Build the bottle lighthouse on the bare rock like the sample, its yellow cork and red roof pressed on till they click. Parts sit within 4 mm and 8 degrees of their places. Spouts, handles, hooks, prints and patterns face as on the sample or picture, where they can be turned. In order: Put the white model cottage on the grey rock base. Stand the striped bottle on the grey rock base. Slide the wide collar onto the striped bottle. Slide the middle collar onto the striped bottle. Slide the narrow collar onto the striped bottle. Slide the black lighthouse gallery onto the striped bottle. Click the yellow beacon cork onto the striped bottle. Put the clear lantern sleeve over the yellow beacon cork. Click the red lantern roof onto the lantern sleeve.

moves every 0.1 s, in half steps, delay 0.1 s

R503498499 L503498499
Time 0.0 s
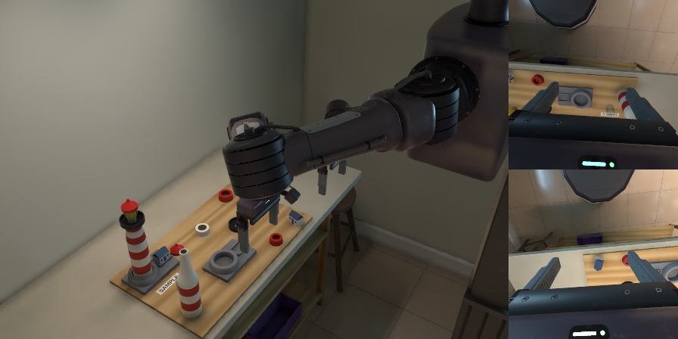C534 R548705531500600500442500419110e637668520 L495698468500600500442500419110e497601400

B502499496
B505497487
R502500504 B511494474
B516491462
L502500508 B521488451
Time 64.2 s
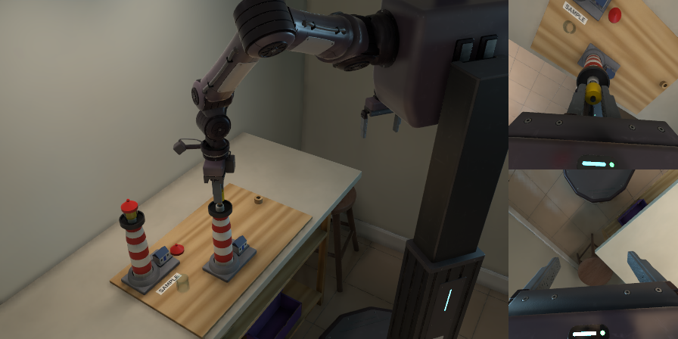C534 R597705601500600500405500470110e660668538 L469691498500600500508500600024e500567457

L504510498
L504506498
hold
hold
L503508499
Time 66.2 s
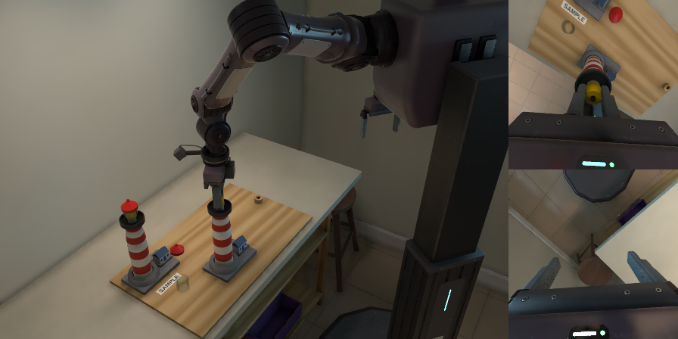C534 R596705600500600500405500470110e660669538 L469695498499600500508500600024e498569458

hold
L501502498
L503504499501500498515
L504502498
hold
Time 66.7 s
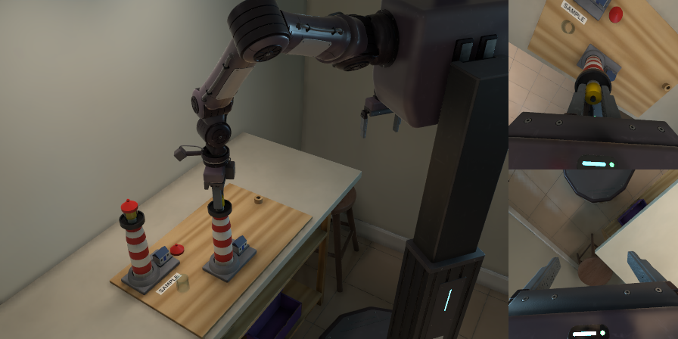C534 R596705600500600500405500470110e660668538 L469696497499600500508500600024e498569458

hold
hold
hold
hold
hold
L503480499
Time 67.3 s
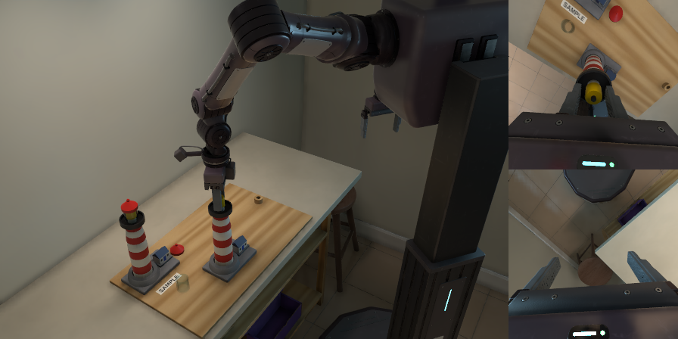C534 R597705600500600500405500470110e660668538 L469696497500600500508500600039e498569458

L503460499
L499446494500506500500
L494440491500514500513e529476488
L482452484500518500500
L469470478500522500500
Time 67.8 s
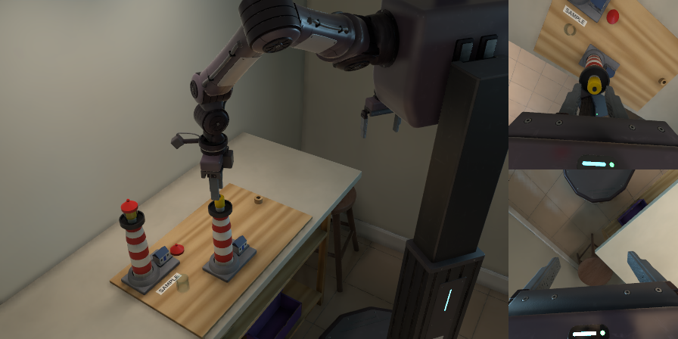C534 R597705601500600500405500470110e660668538 L468685497500600500513500599039e504563455

L459490468500528500500
L452506464500532500500
L452516464500532500500
L457520467500534500500
L464526472500534500500
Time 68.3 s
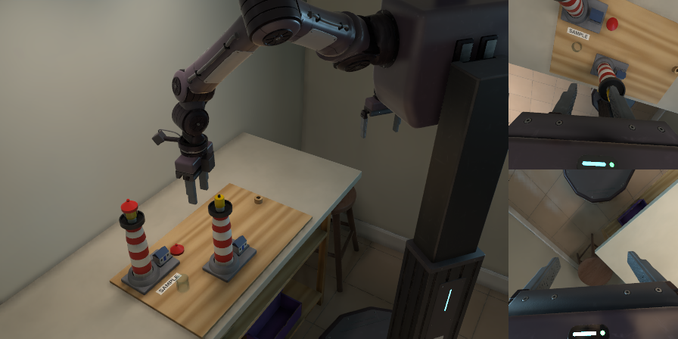C534 R596705601500600500405500470110e660669538 L456683489500600500539500592052e502562458

L467534474499534502500
L472542477499534502500
L475548479500534500500e467532517
L479556481500536500500
L481564485502536501500
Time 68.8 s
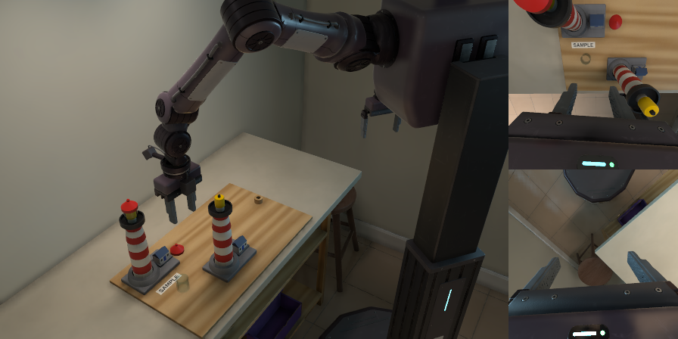C534 R597705601500600500405500470110e660668538 L447694482500600500567500574052e494567463

L485576486501534503500
L488588490499530502500
L491596492499518502500
L494600494
L498598496
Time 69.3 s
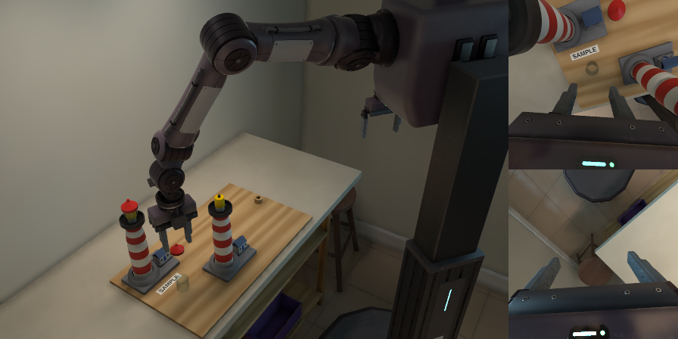C534 R597705600500600500405500470110e660668538 L442717479500600500585500552052e482582473

L501590498
L503568499
L503544499
L505520496
L504504498
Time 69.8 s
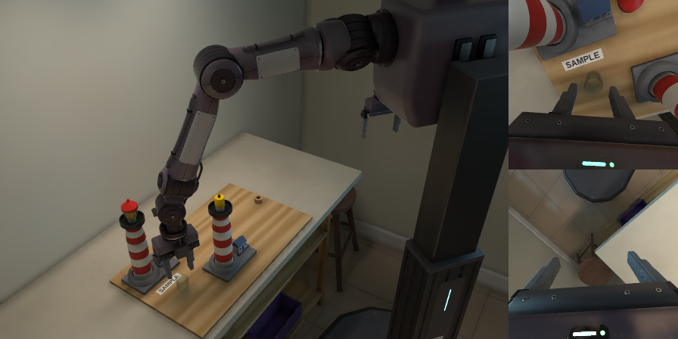C534 R596705601500600500405500470110e660668538 L441739478500600500585500552052e476601487

hold
L503498499
L503502499
L503520499
L503536499
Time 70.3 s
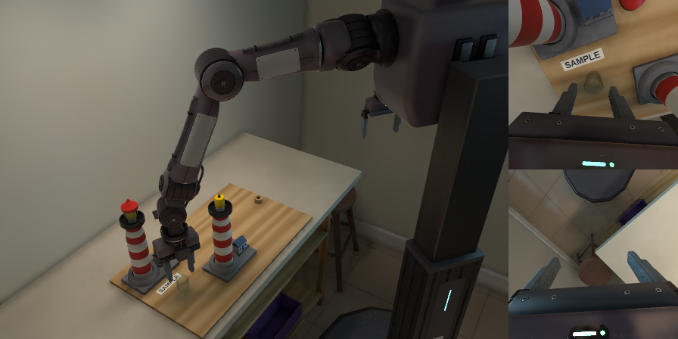C534 R597705600500600500405500470110e660668538 L442740478500600500585500552052e476602488

L504538498
L504532498
L504518501
hold
L501496498
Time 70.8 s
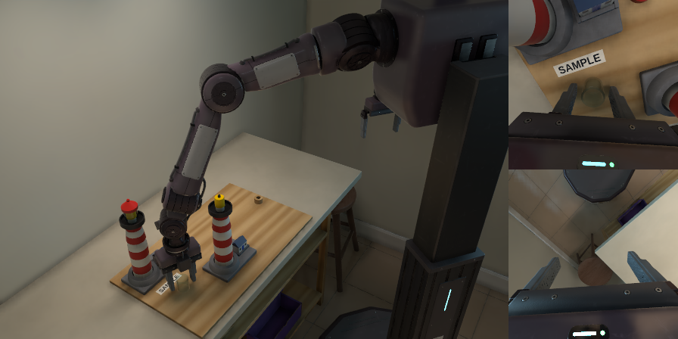C534 R596705601500600500405500470110e660668538 L442749478500600500585500552052e477612493

L501496498500502500480
hold
L503498499
hold
hold
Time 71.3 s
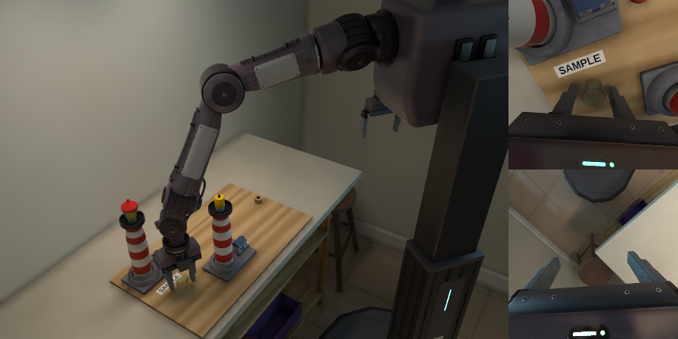C534 R597705600500600500405500470110e660668538 L442749478500600500586500552052e477612493

hold
hold
hold
L501480498
L501460498
L503434499
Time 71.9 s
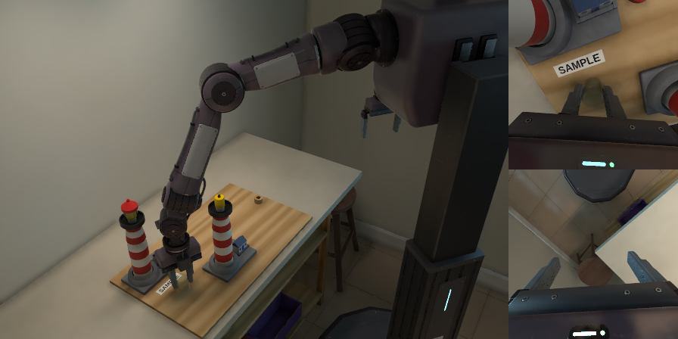C534 R597705601500600500405500470110e660668538 L442748478500600500586500551035e477610492

L506414502
L507400500
L511396502e524414441
L513396506
L513396509
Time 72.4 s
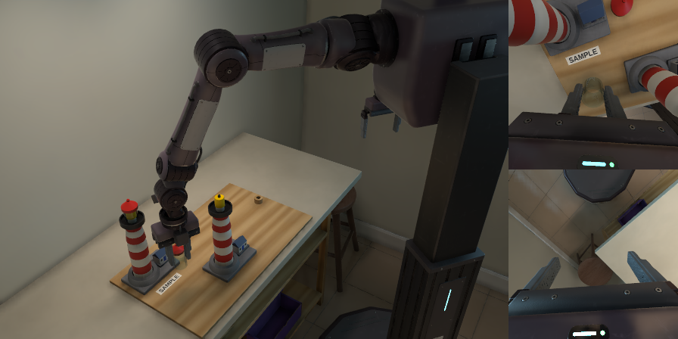C534 R597705600500600500405500470110e660668538 L443724479499600500586501552035e480587477

L520400513501498498500
L526404515
L530412517
L535422520
L542430527e538454482
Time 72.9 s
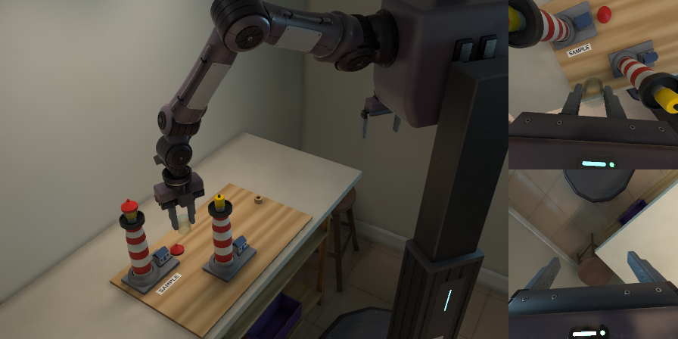C534 R597705601500600500405500470110e660668538 L448698483500600500585500552035e491566468

L549436532
L559442538
L565448542
L559462538
L548482529
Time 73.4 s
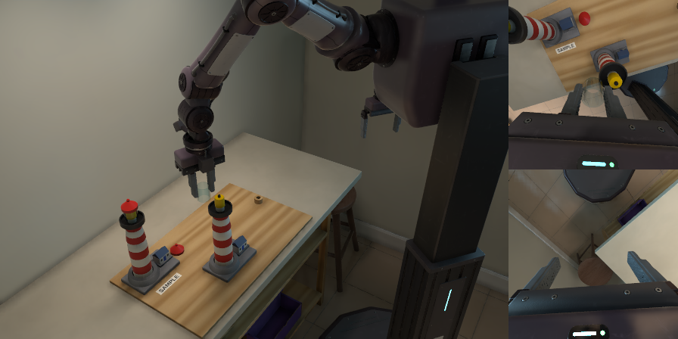C534 R597705600500600500405500470110e660668538 L462680493500600500585500552035e502553464

L531504518
L516518508
L508514503
hold
L504498501
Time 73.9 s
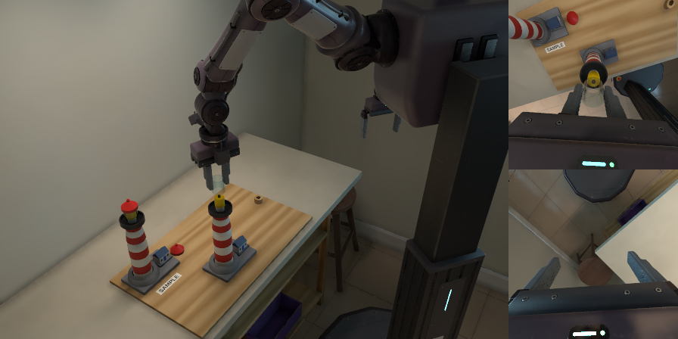C534 R596705600500600500405500470110e660668538 L469681497500600500585500552035e503552464

hold
hold
hold
L501506498
L501512498
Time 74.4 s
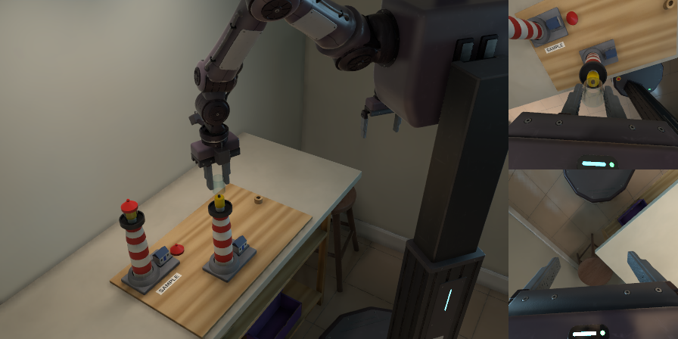C534 R597705601500600500405500470110e660668538 L469681498500600500585500552035e503552464

L501514498
L501514498
L504520498e487518498
L504528498
L503536499
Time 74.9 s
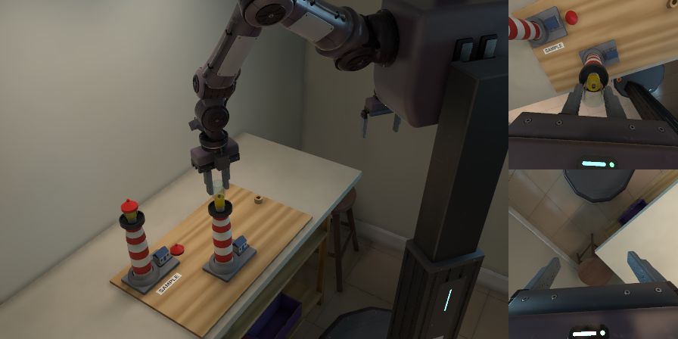C534 R597705601500600500405500470110e660668538 L469686498500600500585500552035e500555464

L503542499
L503538499
L503526499500500500513
L504512498
L504502498
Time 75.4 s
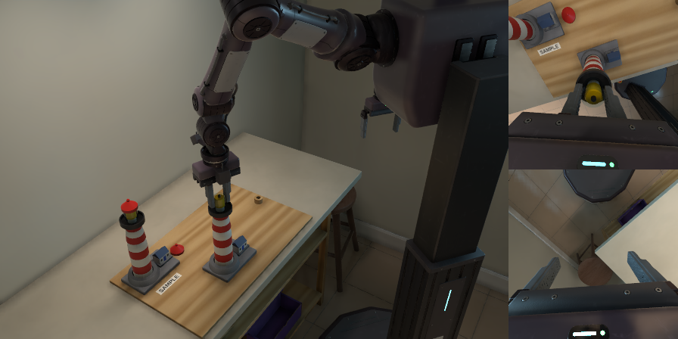C534 R596705601500600500405500470110e660668538 L469696498500600500585500552035e494562467

hold
hold
hold
hold
hold
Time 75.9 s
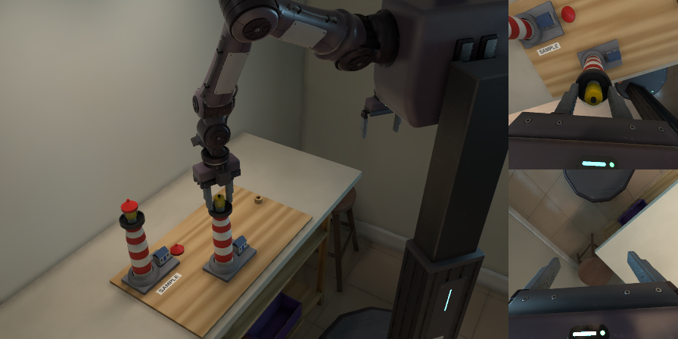C534 R597705600500600500405500470110e660668538 L469696498500600500585500552048e493562467

hold
hold
L501480498
L501460498
L500448500500504500500
L495444504500508500511
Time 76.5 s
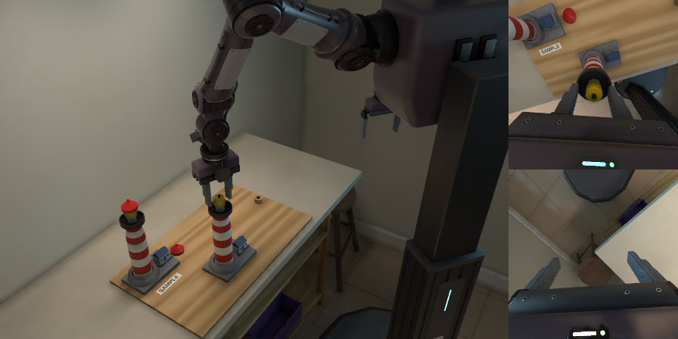C534 R596705600500600500405500470110e660668538 L469692498500600500585500552048e496559466

L482458510500510500500e512488496
L466480516500512500500
L445504526500518500500
L432524532500524500500
L431538534500528500500
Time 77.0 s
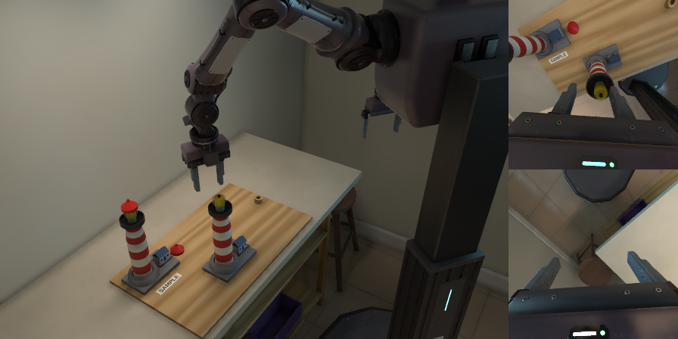C534 R597705600500600500405500470110e660668538 L461684502500600500591500542059e496558467

L434544531499530502500
L445548526501532503500
L455552521502532501500
L462558518502530501500
L465564518501532503500
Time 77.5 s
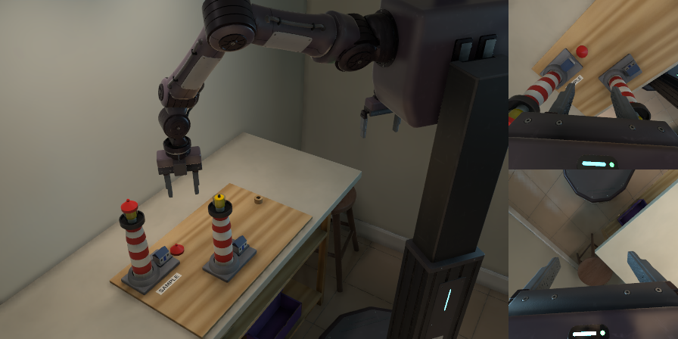C534 R597705601500600500405500470110e660668538 L443697510500600500599500514059e483572477

L469574515499534502500
L474582514500534500500
L480592509500534500500
L484596506501534503500
L491596506501532503500
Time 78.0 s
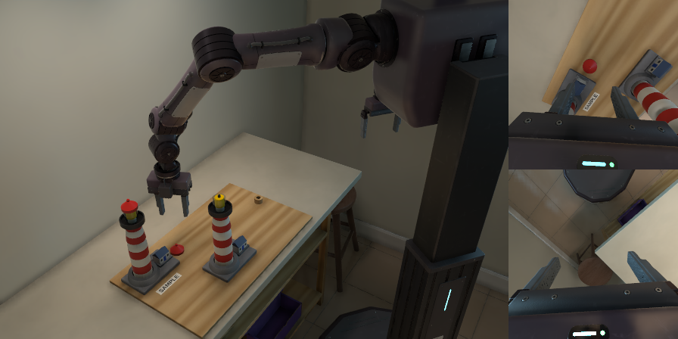C534 R596705601500600500405500470110e660668538 L435720514501600500598499482059e476593486

L496590502499526502500
L500568500500518500500
L500542500502510501500
L500518500501504503500
L504504498
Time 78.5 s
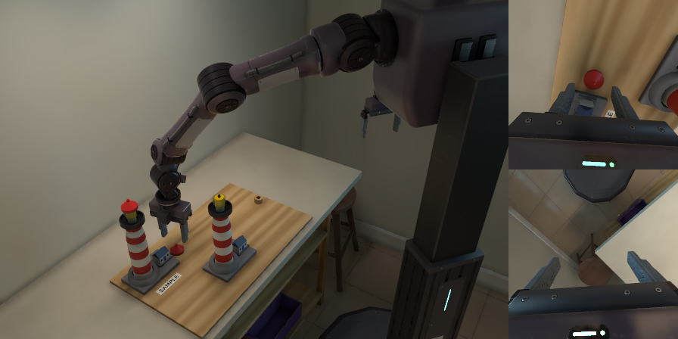C534 R597705601500600500405500470110e660668538 L433741515500600500592500462059e477613494

hold
hold
hold
hold
L504522498
L504544498
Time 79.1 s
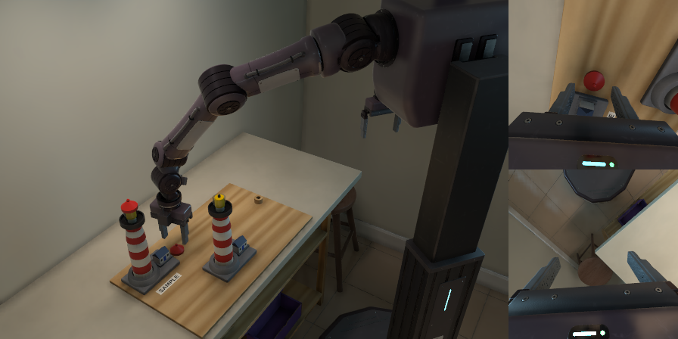C534 R597705601500600500405500470110e660668538 L433742515500600500592500461059e477614494

L506548499
L501536498
L503520499
hold
hold
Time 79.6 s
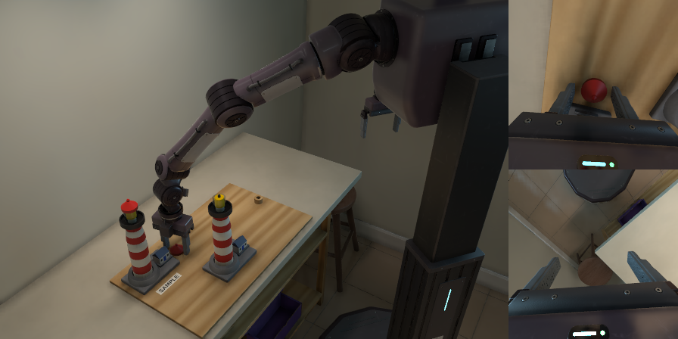C534 R596705601500600500405500470110e660668538 L433753515500600500592500461059e481625500

L504496498500500500471
hold
hold
hold
hold
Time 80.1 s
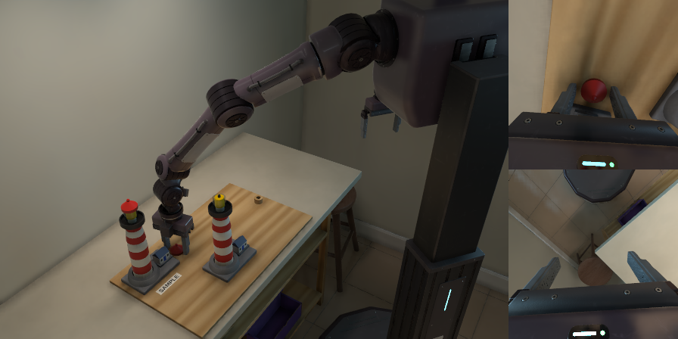C534 R597705600500600500405500470110e660668538 L433753515500600500592500461047e481625500

hold
hold
hold
L502480497
L502456497
L504428498500498500500
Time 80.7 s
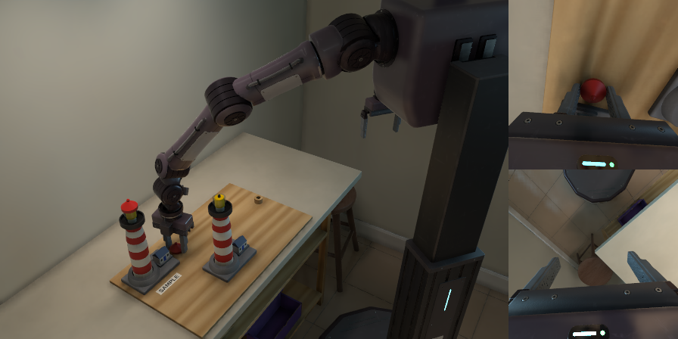C534 R597705601500600500405500470110e660668538 L433750515500600500592500461042e480623499

L508408498
L510394495500498500500
L514390493501496498500
L518390490501496498500
L524394489501496498500
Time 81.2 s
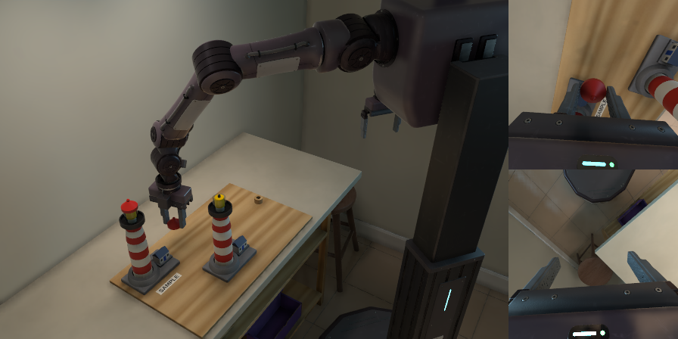C534 R597705600500600500405500470110e660668538 L435723514500600500593500464042e476598488

L529400488500496500500e520416463
L534404484500496500500e526422464
L542414480501496498500
L550422475499496497500
L555434474500496500500
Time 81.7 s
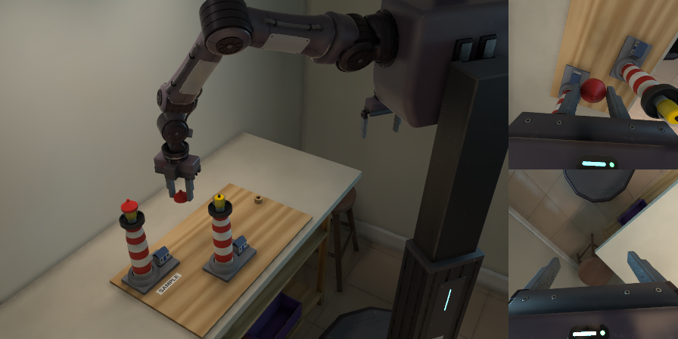C534 R597705600500600500405500470110e660668538 L444698510500600500594500467042e482573478

L562444471500496500500
L572448466
L577450462501498498500
L572464466501496498500e549458472
L562484471
